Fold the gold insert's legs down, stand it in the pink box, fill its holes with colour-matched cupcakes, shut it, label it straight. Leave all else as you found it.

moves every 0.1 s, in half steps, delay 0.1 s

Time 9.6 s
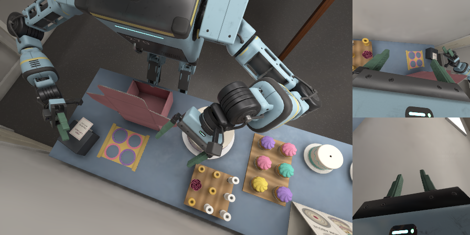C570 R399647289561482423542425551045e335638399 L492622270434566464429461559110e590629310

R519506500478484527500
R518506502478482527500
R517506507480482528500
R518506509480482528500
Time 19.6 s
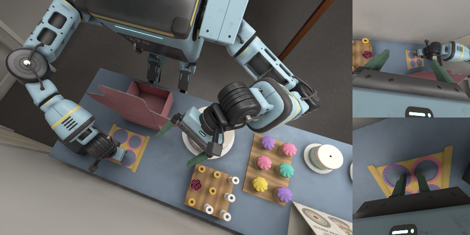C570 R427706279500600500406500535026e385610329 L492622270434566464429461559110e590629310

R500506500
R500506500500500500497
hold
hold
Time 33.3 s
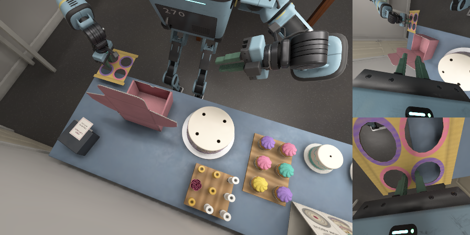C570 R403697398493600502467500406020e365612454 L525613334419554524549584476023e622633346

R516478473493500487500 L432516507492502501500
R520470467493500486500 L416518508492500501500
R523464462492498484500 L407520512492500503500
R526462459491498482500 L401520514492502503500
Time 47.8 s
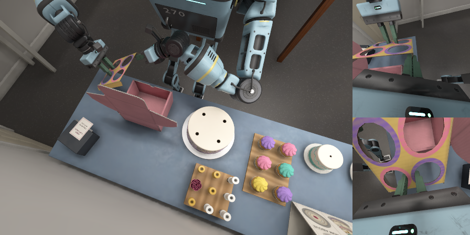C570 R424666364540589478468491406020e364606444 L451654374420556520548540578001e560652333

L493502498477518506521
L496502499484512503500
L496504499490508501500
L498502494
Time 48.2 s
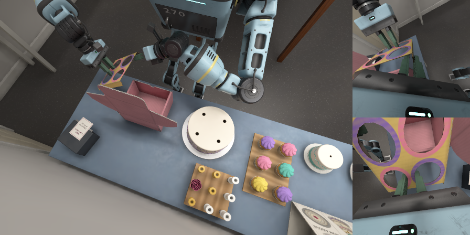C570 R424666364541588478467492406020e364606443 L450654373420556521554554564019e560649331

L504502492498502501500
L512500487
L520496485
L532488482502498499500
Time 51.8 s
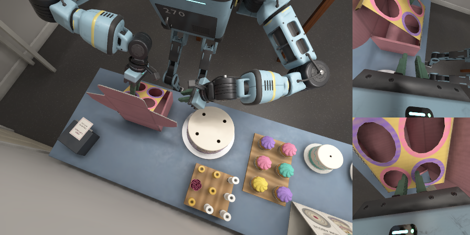C570 R448669339471589465468456416020e395597382 L498666333433571524533500594022e609636337

R500546500
R500550500
R500550500
R500546500
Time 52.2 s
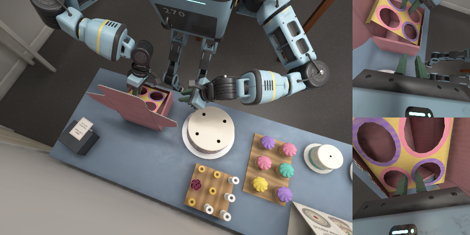C570 R448678339471589465468456416020e395601381 L498666333433571524533500594022e609636337

R500540500
R500534500502500499500e503516497
R499528498508500497500e503508497
R499524498515500495500
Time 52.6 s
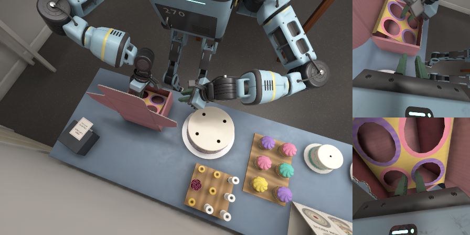C570 R448687339472590466468457415020e396607380 L498666333433571524533500594022e609636337

R500524500523500492500
R499520498526500489500
R497522499530500488500
R499520498531500487500
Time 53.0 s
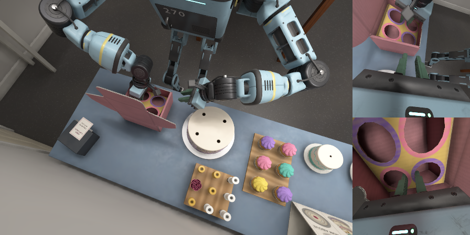C570 R448692339478596481466474410020e396609380 L498666333433571524533500594022e609637337

R500520500530500489500
R502520499528500490500
R500520500523500492500
R499520498516500492500
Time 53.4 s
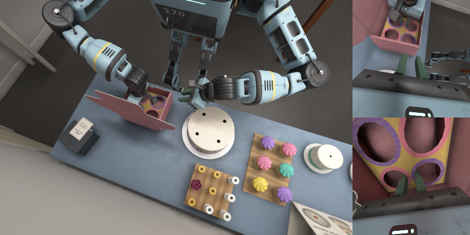C570 R448696339485599500465494407020e397612379 L498666333433571524533500594022e609637337

R499520498509500497500
R499522498506500498500
R497520499
R497518499
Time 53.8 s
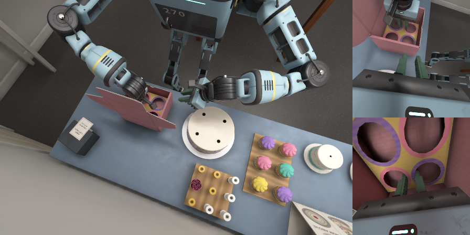C570 R448701338488599509465504406020e399616378 L498666333433571524533500594022e609637337

R499514498
R499510498
hold
hold
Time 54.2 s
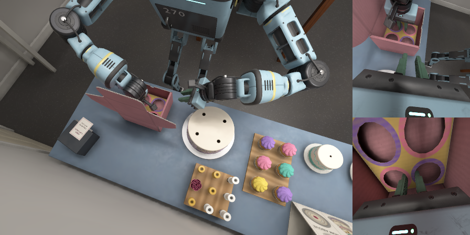C570 R448703338488599508465503406020e399617378 L498666333433571524533500594022e609637337

hold
hold
R501504502502502499520 L507500495499500498540
L513502489501498496540
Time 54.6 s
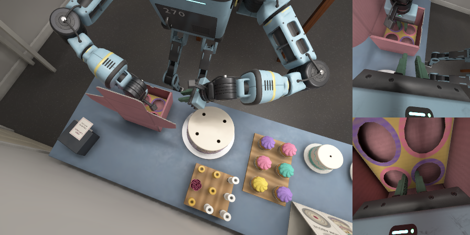C570 R448703338488599508465503406022e399618378 L498666333433571524533500594023e609636338

R500500500 L523504481500492494540
R500494500 L533506474502490493532
R500486500 L544506468501488491500
R500474500 L548508462502486489500
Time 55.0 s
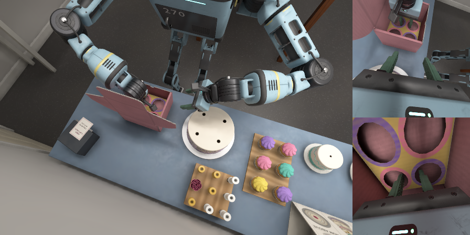C570 R448702338488599509464504407040e399617378 L504667329436574521528498596077e614634339

R500454500e496466499 L549508459502484487500
R500434500 L550508461500484487500
R500416500 L550508461500486487500
R500406500 L550510461502486487500
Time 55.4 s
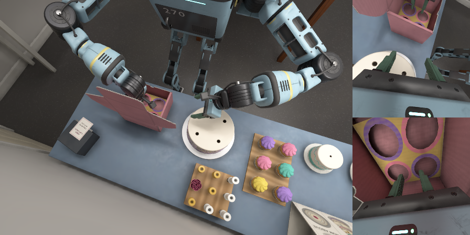C570 R448693338488599508464504407040e398611378 L513669321440578515518495598077e618631342

R497408503500504500500 L550508461502486489500
R494420506499508498500 L549508464500486489500
R488440508498516494500 L548508462500486487500
R483458512495524493500 L550508461502486487500
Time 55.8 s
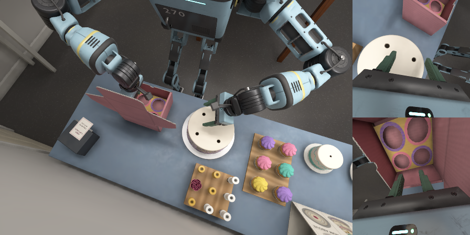C570 R447673339489599508461503408040e393600383 L525671312446584509506493600077e622628344

R477474514495530491500 L550508461502486487500
R474482516493534492500 L550508461500484487500
R474486517492536490500e465490540 L549508464500484487500
R474486517492536490500 L551508463502486489500
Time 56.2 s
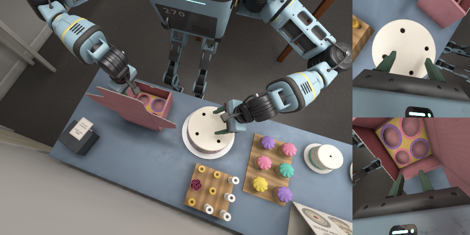C570 R442667342497600505441502420040e385598391 L536673304454589504494492599077e625626346

R472488518492534490500 L551508463502486489500
R470492517495534491500 L548508462500486487500
R469494519495536491500 L550508461500486487500
R465496521492536490500 L551508463502486487500e504488501
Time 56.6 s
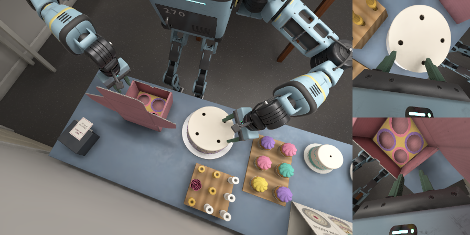C570 R436665346505600499422503438040e378598401 L547674296461592501483492598077e626624347

R463498521492534490500 L551506463502484487500
R461498522493534492500 L551506463500484487500
R463498521493534492500 L551508463500486489500
R461500522492536490500 L553508463502486489500
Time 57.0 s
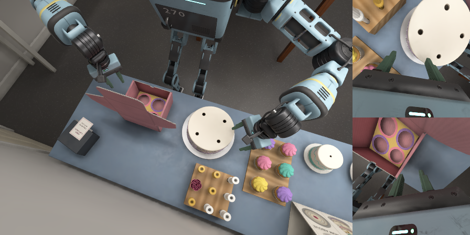C570 R428664351510599492409506460040e371600414 L558676288470595498471493595077e626623346

R459500523492536490500 L551508463502486487500
R456502526493534492500 L549508464500486487500
R454502527493534492500 L551506463500486487500
R453504529492534490500 L553506463502486487500
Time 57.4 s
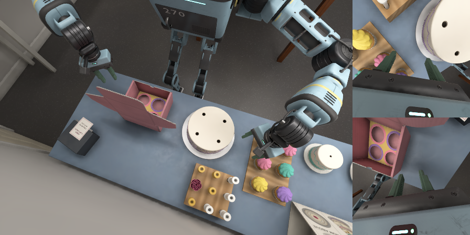C570 R419664356514597483402511484040e366603430 L569677280478598496460495592077e625623345

R453504529492534490500 L551506463502486487500
R450504528495534491500 L549508464500486487500
R456502526495532491500 L546506467500486489500
R461502522495528493500 L541504471500488489500
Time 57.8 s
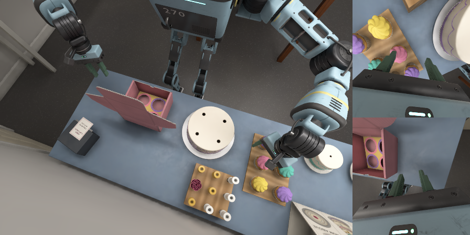C570 R410665361515596475402517506040e364606442 L578679273487599496452497588077e623623343

R472502516496520495500 L529502479499492492500
R481502511497512497500 L518502485501494496500
L508502493
R498500501500502500500
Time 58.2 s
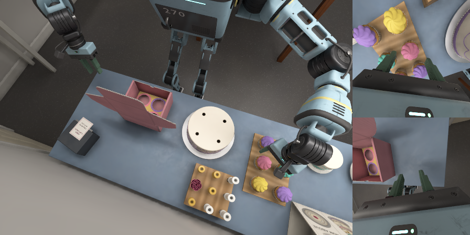C570 R404665365515594469405522521040e365607452 L585679268492600496446499584077e620623341

hold
hold
L500508500
L498520501500500500497
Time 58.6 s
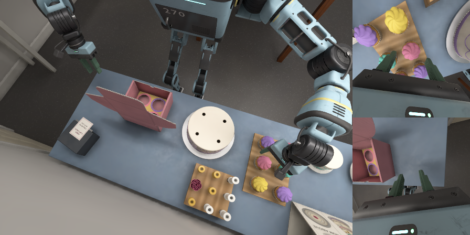C570 R404665365515594469405522522040e365607452 L585680268492600496446499584077e620623341

L497536499
L497548499
L497554499500500500497
L498552501
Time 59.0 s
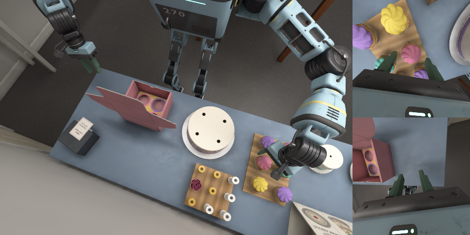C570 R404665365515594469405522522040e365607452 L585688268492600496446499584071e619627341

L497542499497500499497
L497528499
L498514501500500500497
L500506500
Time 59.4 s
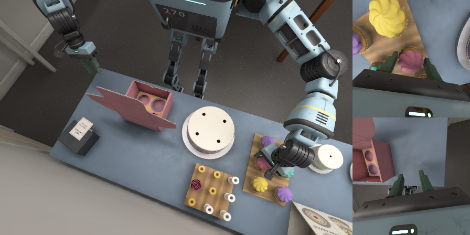C570 R404665365515594469405522522040e365607452 L584696268493600495445500584065e618629341

L500504500
hold
L500500500
L500498500500500500497
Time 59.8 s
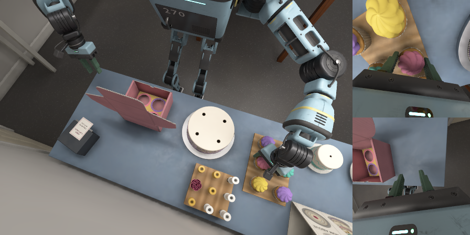C570 R404665365515594469405522522040e365607452 L584697268493600495446500584065e618629341

L500498500500500500496
hold
hold
L500500500
hold
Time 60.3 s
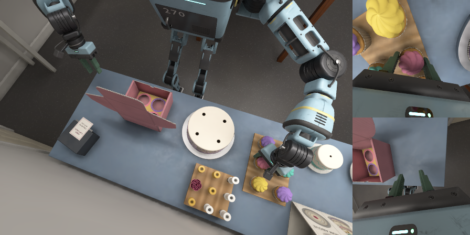C570 R404665365515594469405522522040e365607452 L584696268493600495446500584061e618629341

L500500500500500500497
L500500500500500500496
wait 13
L500492500
L500482500
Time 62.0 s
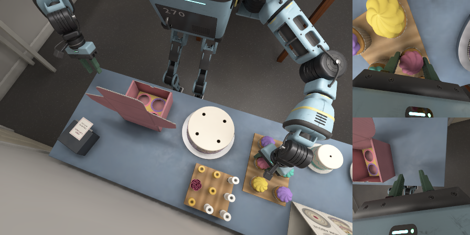C570 R404665365515594469405522522040e365607452 L584696268493600496446500584057e618629341

L501466502e509480501
L498456505500502500500
L483446512500510500500
L466446523500516500500
